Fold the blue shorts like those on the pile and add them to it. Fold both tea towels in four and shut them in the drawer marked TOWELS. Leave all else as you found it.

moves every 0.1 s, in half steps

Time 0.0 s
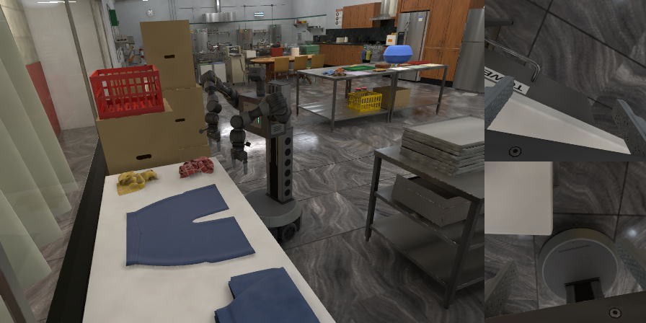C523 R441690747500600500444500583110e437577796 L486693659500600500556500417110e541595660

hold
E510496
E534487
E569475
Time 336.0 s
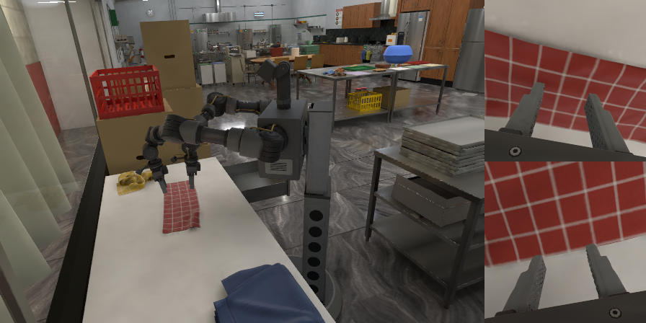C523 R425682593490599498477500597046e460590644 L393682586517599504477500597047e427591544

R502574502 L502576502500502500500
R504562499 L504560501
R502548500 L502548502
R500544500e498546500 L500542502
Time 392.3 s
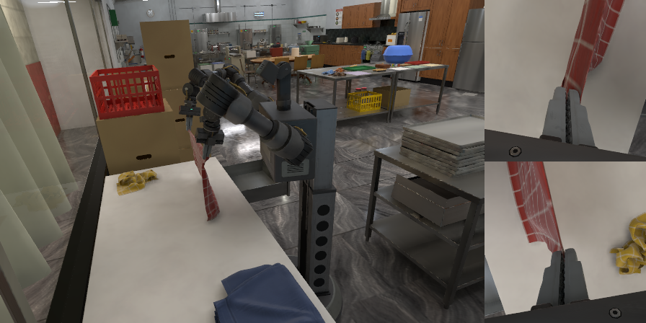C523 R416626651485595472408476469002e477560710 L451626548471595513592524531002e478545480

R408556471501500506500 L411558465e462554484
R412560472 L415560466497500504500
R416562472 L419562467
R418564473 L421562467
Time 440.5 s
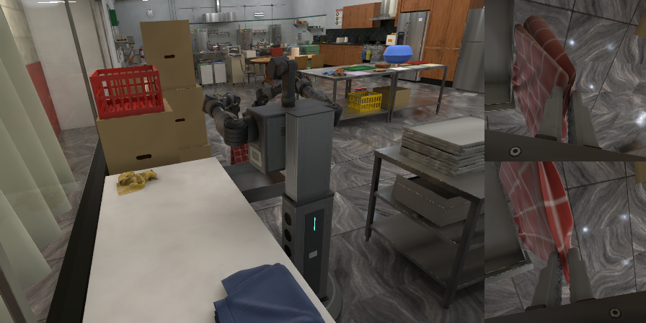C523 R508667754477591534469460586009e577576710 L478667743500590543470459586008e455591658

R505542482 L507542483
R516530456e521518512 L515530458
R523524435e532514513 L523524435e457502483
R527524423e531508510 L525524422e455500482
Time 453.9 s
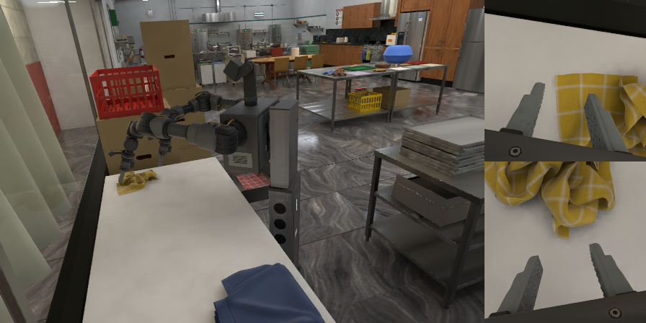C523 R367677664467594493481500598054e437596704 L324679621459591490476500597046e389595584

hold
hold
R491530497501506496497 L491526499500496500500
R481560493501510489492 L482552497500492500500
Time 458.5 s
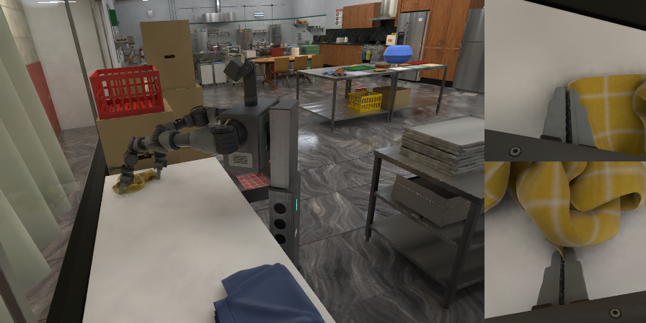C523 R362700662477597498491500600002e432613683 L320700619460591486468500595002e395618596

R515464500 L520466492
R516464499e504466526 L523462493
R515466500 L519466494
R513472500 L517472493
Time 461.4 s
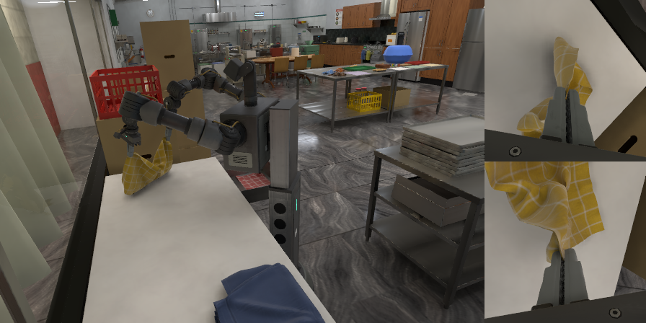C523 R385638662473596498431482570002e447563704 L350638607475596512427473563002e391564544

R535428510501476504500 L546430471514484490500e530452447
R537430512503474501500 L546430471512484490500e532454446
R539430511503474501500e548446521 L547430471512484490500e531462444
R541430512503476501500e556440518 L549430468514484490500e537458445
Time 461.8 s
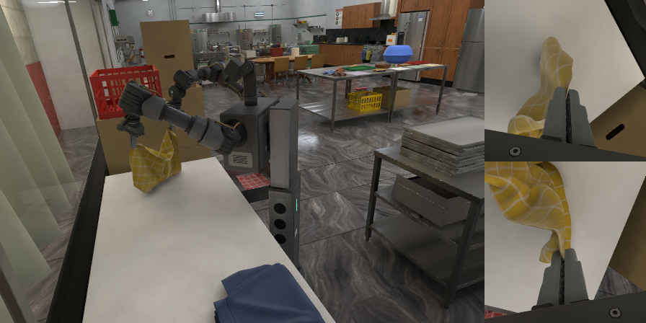C523 R393625664471596495420479557002e456554709 L359625601479596518419473552002e396555533

R542428514501476502500e558444520 L550428466514484490500e543458443
R543428516501476504500 L552428465514486490500e542466441
R543430516501476504500 L552430465512486490500e543470443
R539438517503478501500 L547438469510486491500e545468449
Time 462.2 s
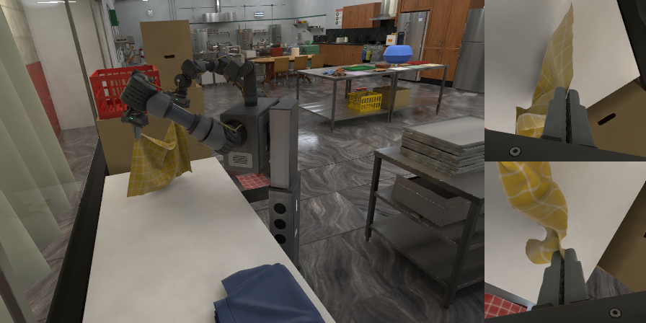C523 R401611667470595491413477543002e467545714 L369611594483595525413474541002e405548522

R533448513503482501500 L539446471508488491500e540474459
R524462509501486502500 L529462479506492494500e526486469
R517472507500490500500 L520472483505494494500
R508484506 L512484492
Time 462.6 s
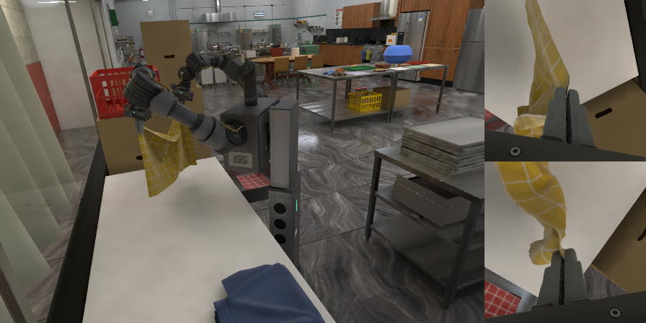C523 R406603669471595489409476535002e474541717 L375603590485595528410476535002e411544515

hold
hold
hold
hold
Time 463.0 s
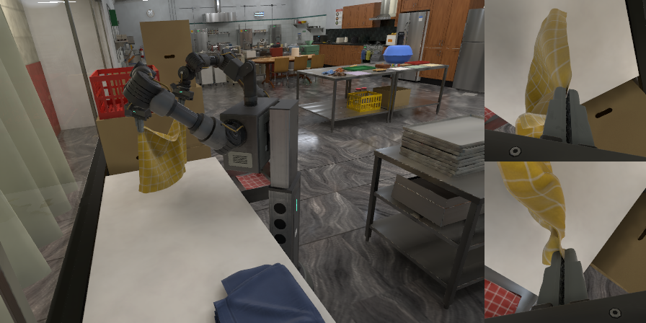C523 R406603669471595489409477535002e474540717 L375603590486595527409476535002e411544514

hold
L500500500
hold
hold
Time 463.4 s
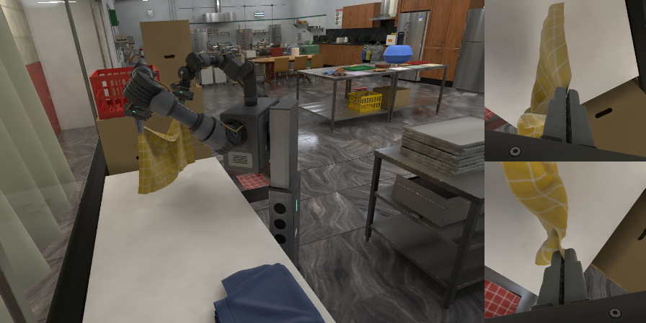C523 R406603669471595489409477535002e474540717 L375603590486595527409476535002e411544514

hold
hold
hold
hold
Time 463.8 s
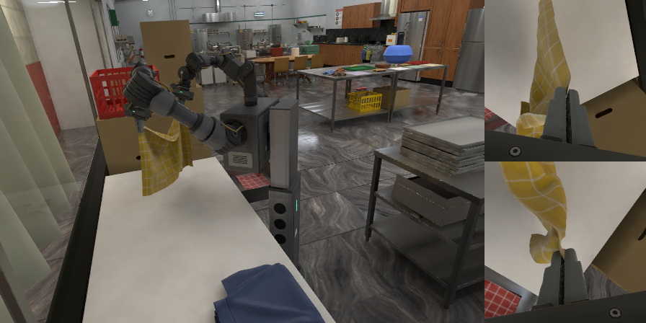C523 R406603669471595489409477535002e474540717 L375603590486595527409476535002e411544514

hold
hold
hold
hold
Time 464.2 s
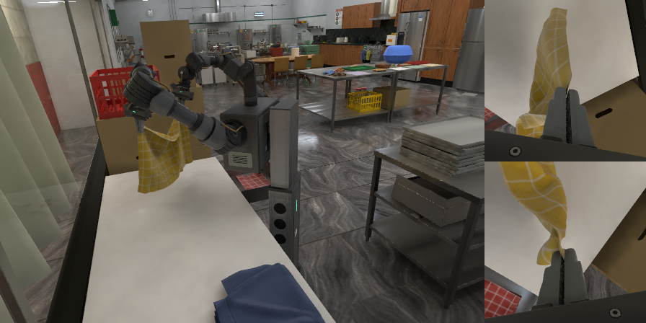C523 R406603669471595489409477535002e474540717 L375603590486595527409476535002e411544514

hold
hold
hold
hold
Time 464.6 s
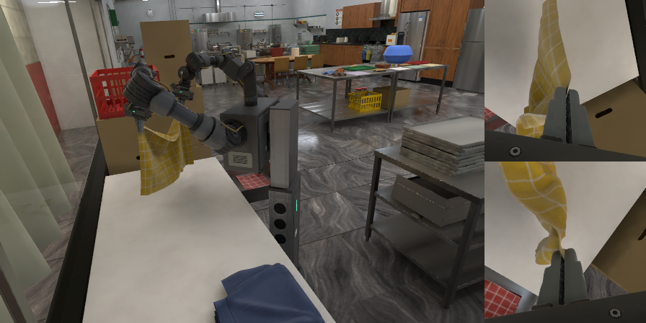C523 R406603669471595489409477535002e474540717 L375603590486595527409476535002e411544514

hold
hold
hold
hold
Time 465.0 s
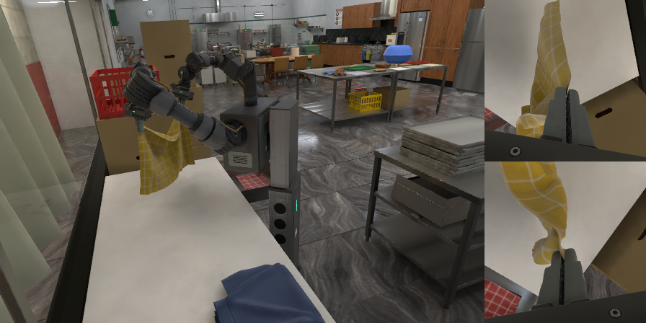C523 R406603669471595489409477535002e474540717 L375603590486595527409476535002e411544514

hold
hold
hold
hold
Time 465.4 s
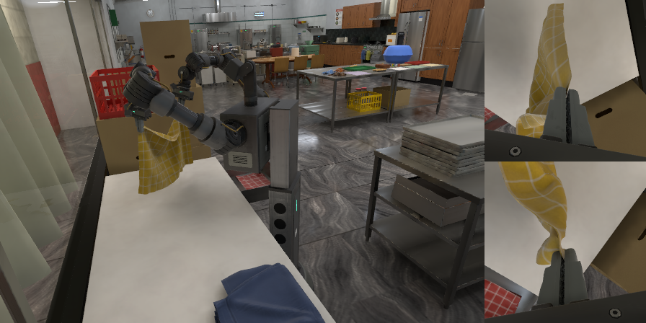C523 R406603669471595489409477535002e474540717 L375603590486595527409476535002e411544514

hold
hold
hold
hold
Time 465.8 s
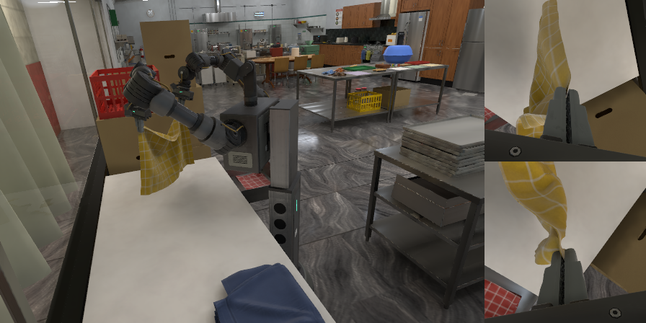C523 R406603669471595489409477535002e474540717 L375603590486595527409476535002e411544514

hold
hold
hold
hold
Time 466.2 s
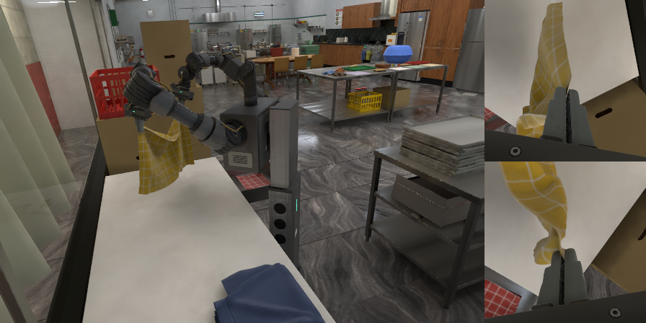C523 R406603669471595489409477535002e474540717 L375603590486595527409476535002e411544514

hold
hold
hold
B499500500
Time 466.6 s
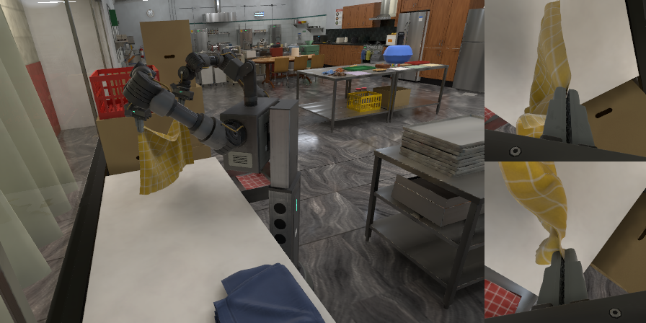C523 R406603669471595489409477535002e474540717 L375603590486595527409476535002e411544514

B490500497
B476500493
R509496501501500502500 B460500494
B449499498
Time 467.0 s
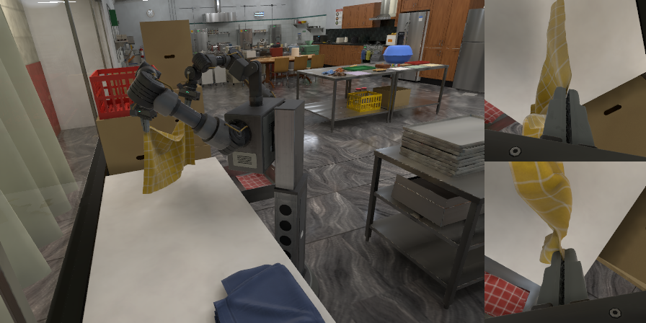C523 R418604671471595490411477539002e486540715 L384604593488595527411477539002e416544515

B441499494
R506494492 L507496491503500501500 B440499491
L497502499 B443499490
B453499492
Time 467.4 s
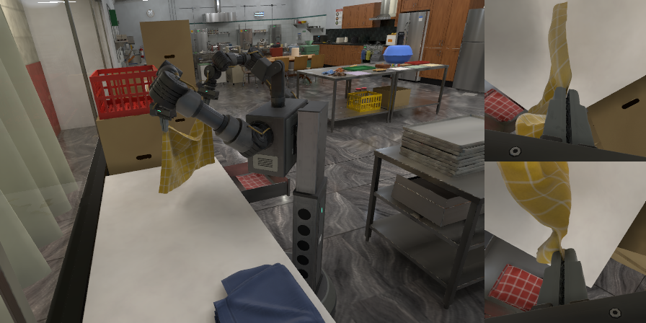C523 R444603663470595492413476542002e512540706 L407603586488595529413476542002e434544508

B467498494
B482498498
B495498504
B500498514
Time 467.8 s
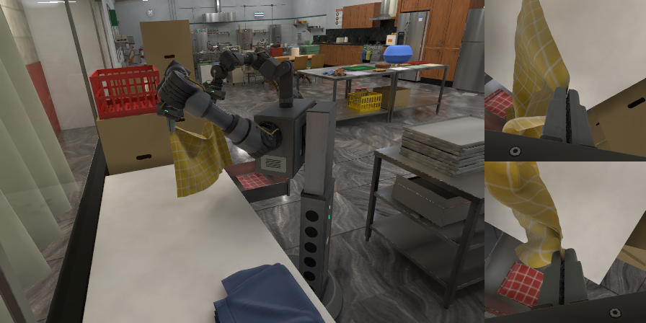C523 R449603660470595491412476542002e521540702 L413603583487595529412476542002e442544505

B501498528
R499500498 L501500497 B500498542
B500498555
L504498492 B500498565
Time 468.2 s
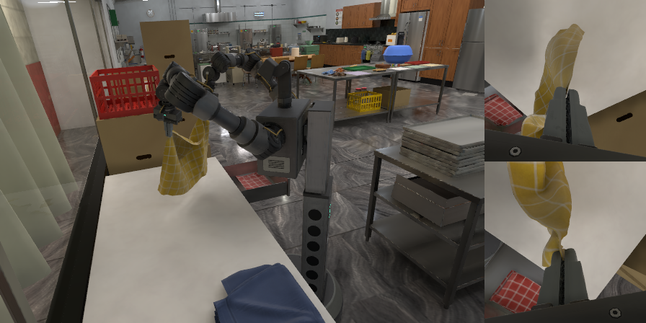C523 R440603645471595487408476530002e508540697 L414603565484595527408476530002e451544493

R499500496 L498500494 B500498573
R497502497500498500500 B500498577
B500498578
B500498577
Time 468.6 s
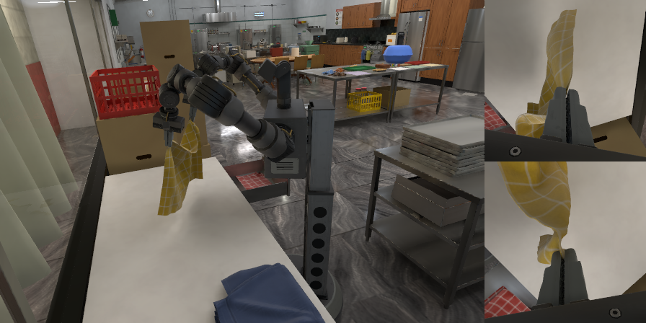C523 R429603618475595481403476508002e485540685 L421603534479595523403476509002e474544473

B500498573
L504498500 B500498564
R500500504 B500498555
L500500504 B500498543
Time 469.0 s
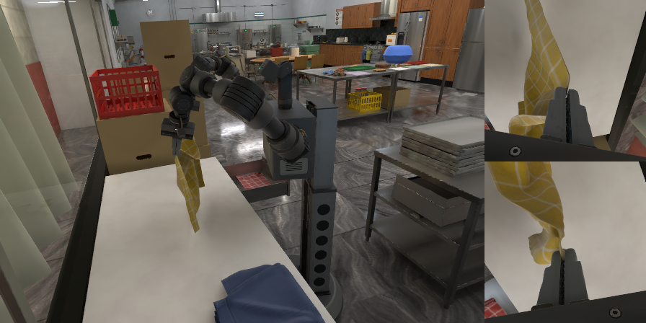C523 R425603595478595477403476491002e467540670 L433603511475595519403476492002e497544459

B501498529
L499498506 B501498515
R499500506 L497498506
hold
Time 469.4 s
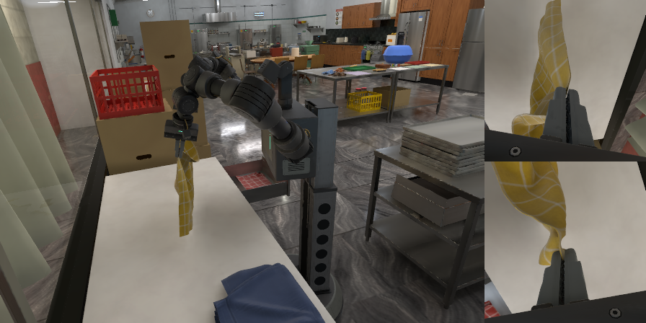C523 R425603591479595476404476487002e463540665 L435603506474595518404476488002e503544456

hold
hold
hold
B500500500
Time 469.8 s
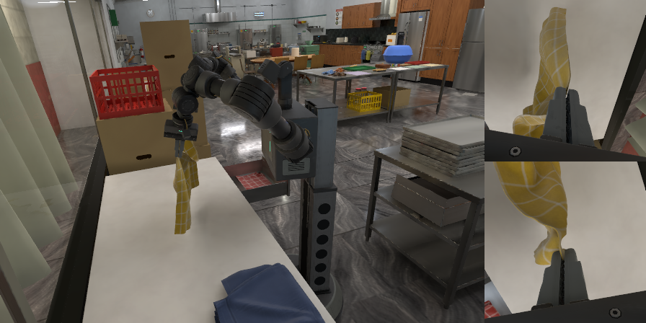C523 R425603591479595476404476487002e463540665 L435603507474595518404476488002e503544457

hold
hold
hold
hold
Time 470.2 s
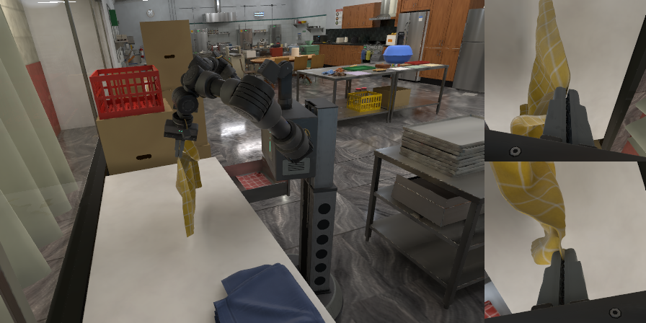C523 R425603591479595476404476487002e463540665 L435603507474595518404476488002e503544457

hold
hold
hold
hold
